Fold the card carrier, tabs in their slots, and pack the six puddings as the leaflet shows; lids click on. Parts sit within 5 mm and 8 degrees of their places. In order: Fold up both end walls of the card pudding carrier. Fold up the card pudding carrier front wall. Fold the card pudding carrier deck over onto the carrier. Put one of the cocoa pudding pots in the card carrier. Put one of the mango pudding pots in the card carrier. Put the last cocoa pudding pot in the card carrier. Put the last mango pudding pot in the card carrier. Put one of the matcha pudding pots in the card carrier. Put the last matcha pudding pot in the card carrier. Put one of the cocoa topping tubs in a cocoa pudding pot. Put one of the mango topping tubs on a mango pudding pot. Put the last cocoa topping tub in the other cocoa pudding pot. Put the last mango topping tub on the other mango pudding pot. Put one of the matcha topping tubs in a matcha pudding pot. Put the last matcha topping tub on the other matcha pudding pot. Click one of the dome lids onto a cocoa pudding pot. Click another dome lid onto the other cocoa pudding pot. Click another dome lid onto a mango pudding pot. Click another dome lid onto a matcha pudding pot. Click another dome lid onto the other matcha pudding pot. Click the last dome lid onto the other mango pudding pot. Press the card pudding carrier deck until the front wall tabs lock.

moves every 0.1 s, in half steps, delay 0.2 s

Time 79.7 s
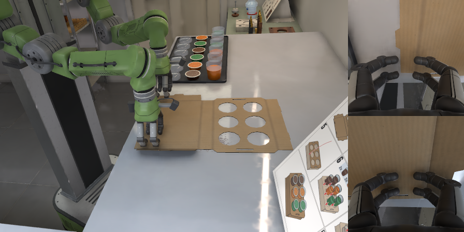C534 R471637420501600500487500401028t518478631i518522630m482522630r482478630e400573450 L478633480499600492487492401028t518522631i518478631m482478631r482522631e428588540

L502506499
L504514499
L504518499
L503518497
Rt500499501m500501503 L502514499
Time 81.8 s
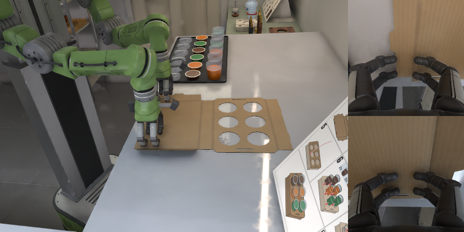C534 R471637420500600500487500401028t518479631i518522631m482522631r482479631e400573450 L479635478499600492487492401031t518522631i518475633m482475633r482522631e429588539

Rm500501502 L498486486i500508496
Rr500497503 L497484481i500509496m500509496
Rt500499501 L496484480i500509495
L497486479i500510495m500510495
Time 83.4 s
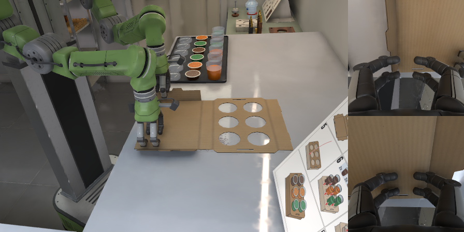C534 R471637420501600500487500401029t518477631i518522631m482522631r482478630e400573450 L477626468500600494487494401026t518522631i518480631m482480631r482522631e434585532

R498446489t500500499r500499501 L504488544507500499500
R493442474i500499499m500500498r500503498 L501494538506500500500
R489452457
R491468444r500503498
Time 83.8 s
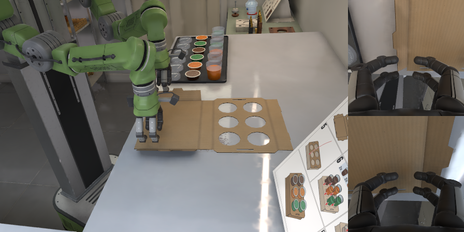C534 R471630418500600500487500401030t518478631i518523632m482522633r482474633e400571449 L479624476500600499487499401028t518522631i518478631m482478631r482522631e432582534

R493484440m500500499
R494494453
R495498478 L498500501
hold
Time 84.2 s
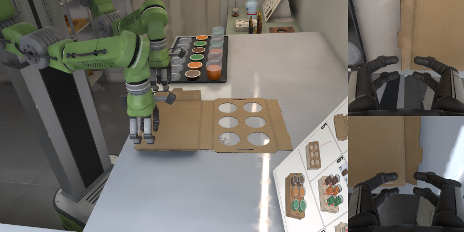C534 R469624407500600500487500401029t518478630i518523631m482522631r482477631e402567445 L479624477500600500487500401028t518522631i518478631m482478631r482522631e432582535

hold
hold
hold
hold
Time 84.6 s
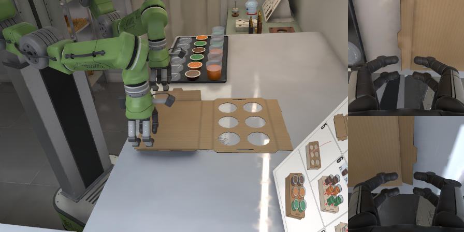C534 R469624405500600500487500401029t518478630i518523631m482522631r482478631e402566444 L478624477500600500487500401028t518522631i518478631m482478631r482522631e432582535

R499502498 L498500501
hold
hold
hold
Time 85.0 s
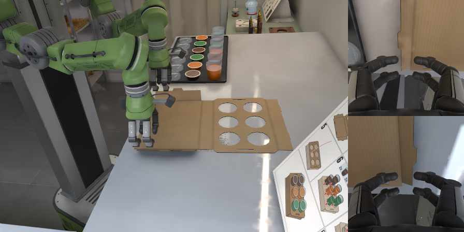C534 R469624405500600500487500401029t518478630i518523631m482522631r482478631e402566444 L479624477500600500487500401028t518522631i518478631m482478631r482522631e432582535

R499512498503500500500 L498510504502500499500
R499526496507500499500 L497522505504500499500
R498540494511500498500 L498534507506500498500
R496546493511500498500 L498538507507500499500
R496536495509500498500 L497530505504500499500
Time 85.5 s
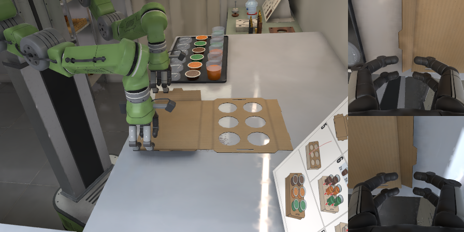C534 R469627405500600502487502401029t518478630i518523631m482522631r482478631e403567443 L478626478500600501487501401028t518522631i518478631m482478631r482522631e432583535

R497520500 L497516503
R497510503 L498510504
R497508503497500500500 L500506503
R499506511486500502500
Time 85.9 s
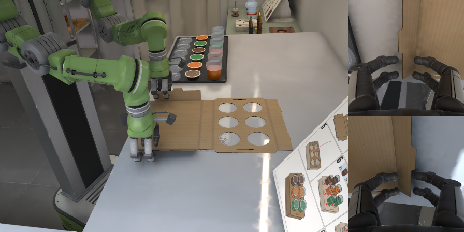C534 R469634403501600509487509401029t518478630i518523631m482522631r482478631e403569441 L478632478501600505487505401028t518522631i518478631m482478631r482522631e431585536

R500504518471500504500 L499502498503500500500
R502500524461500504500 L497508484514500498500
R504498523463500503500 L494514471526500496500
R501498520474500504500 L494508468523500496500
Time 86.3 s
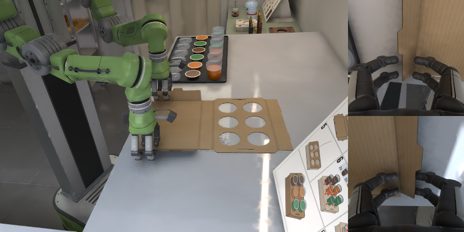C534 R469636405499600495487495401029t518478630i518523631m482522631r482478631e402571444 L478634478501600506488506401028t518522631i518478631m482478631r482522631e431585535

R500498518489500502500 L495500473513500497500m500501500
R501494520500500500500i500499500 L496494480502500499500
R501492523507500499500 L496492483493500501500i500501500
R501490523514500498500 L496492483483500502500
